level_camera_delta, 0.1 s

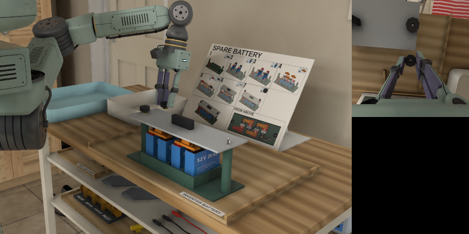R -22 318 1128, -16 97 -17, -73 0 68, 26. Base. Camera 471, 1 31 95, 100 -2 0

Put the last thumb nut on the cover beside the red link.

R512470477499490501489 B500500500
